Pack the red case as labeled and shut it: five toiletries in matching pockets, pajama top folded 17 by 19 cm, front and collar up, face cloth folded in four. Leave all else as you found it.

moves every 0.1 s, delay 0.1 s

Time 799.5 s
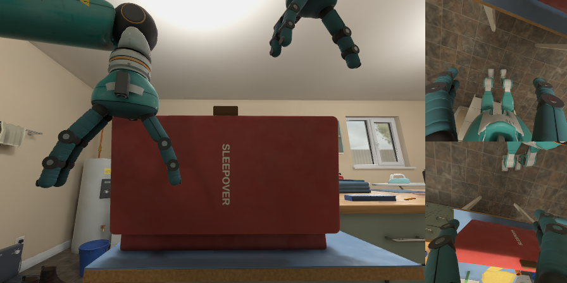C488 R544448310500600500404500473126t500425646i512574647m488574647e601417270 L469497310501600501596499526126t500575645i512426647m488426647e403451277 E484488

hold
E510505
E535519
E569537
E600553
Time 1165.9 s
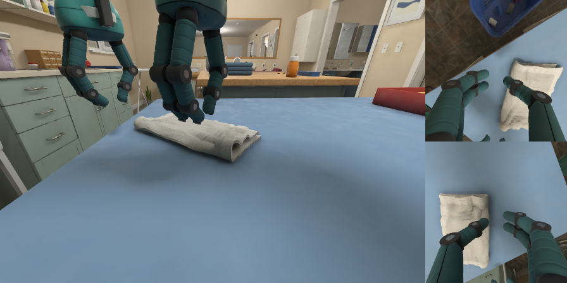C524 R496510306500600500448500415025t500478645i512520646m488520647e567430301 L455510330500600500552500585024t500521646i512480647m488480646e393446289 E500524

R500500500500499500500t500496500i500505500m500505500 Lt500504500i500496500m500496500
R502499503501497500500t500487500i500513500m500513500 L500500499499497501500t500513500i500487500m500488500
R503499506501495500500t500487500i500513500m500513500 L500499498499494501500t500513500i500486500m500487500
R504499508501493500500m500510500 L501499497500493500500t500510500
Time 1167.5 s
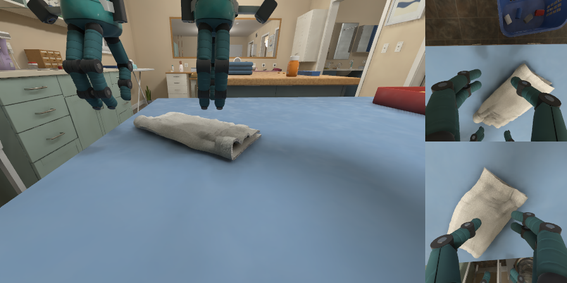C524 R501508326497600500504500400052t500465645i512534646m488534647e573438303 L462509324503600500497500600051t500535646i512466647m488466646e394444290 E500524

R499501516500485501500e496504502 L511501497500485499500
R498501515500485501500 L511501498500485499500
R497501514500485501500 L512501499500485499500
R498502512500486500500 L512502499500486499500
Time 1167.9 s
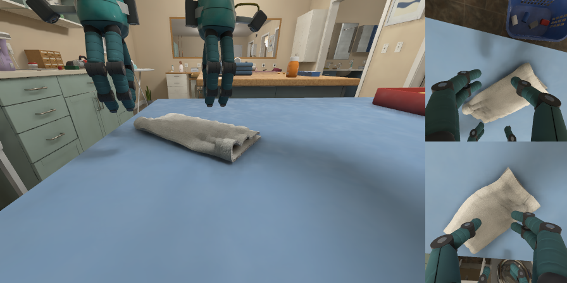C524 R500510333495600499527500404052t500465645i512534646m488534647e570442304 L467510323505600501473500596051t500535646i512466647m488466646e397444291 E500524

R497500512500486501500 L512500500500486499500
R497501511500485501500 L513501500500485499500
R497503511499484500500 L513502501501485499500
R496503510499484500500 L514503501501485499500
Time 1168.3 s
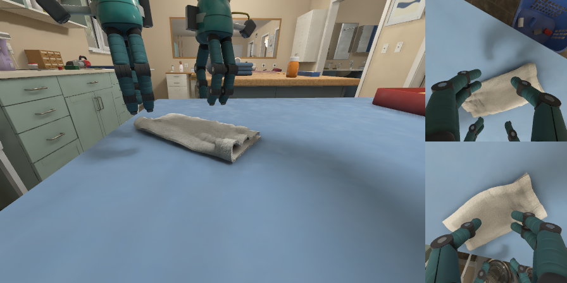C524 R499510338495600497544500410052t500465645i512534646m488534647e568443305 L471510323506600502455501589051t500535646i512466647m488466646e400444293 E500524

R495503509499485501500 L514504502500485499500
R496504508499486501500 L513504503500485499500
R497505507499486500500 L513504504500486499500e510497505
R497504506500487500500 L512504504500487499500
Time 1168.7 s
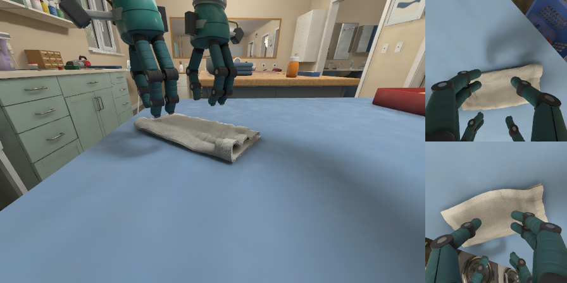C524 R497511341495600494564499423052t500465645i512534646m488534647e564447306 L477512324506600504436501577051t500535646i512466647m488466646e404445296 E500524

R497504505500488500500 L510504503500488499500
R498504504499490500500 L509504503500491499500
R498504502499492499500 L507504503500492499500
R499503501500494499500 L505504503500494499500
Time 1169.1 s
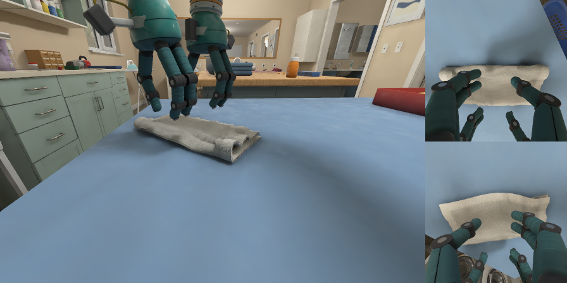C524 R496513344496600492577498436052t500465645i512534646m488534647e560449307 L482514325507600505424502565051t500535646i512466647m488466646e408444298 E500524

R499503501500496500500 L504504502500495500500
R499504501500497500500 L503503501500496500500
R500504501500497499500 L502503501
L501502501500499499500
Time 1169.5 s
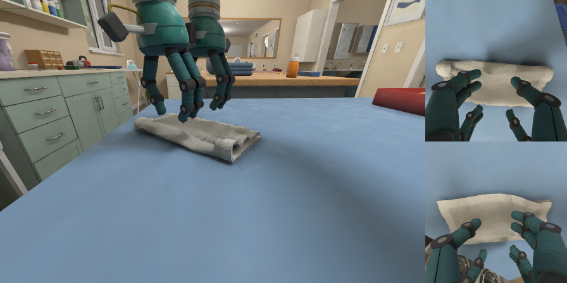C524 R496515344497600492581497442052t500465645i512534646m488534647e559451307 L484515326507600505419503558051t500535646i512466647m488466646e410445299 E500524

hold
L500500500500500500500
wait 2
R499501500 L500501500
R499503500 L500502500
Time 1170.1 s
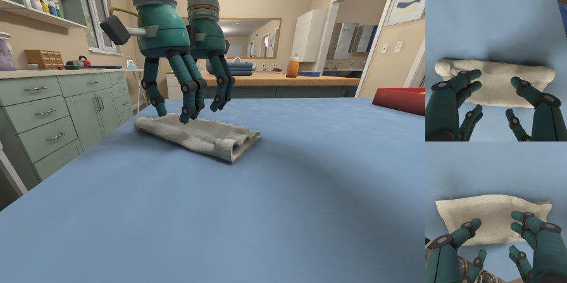C524 R496515344498600492582497443052t500465645i512534646m488534647e558451307 L484516326508600505418503558051t500535646i512466647m488466646e410446299 E500524

R500506499499500500500 L500505500
R500508499 L500508500
R500511499 L500511500
R500513499 L500513500
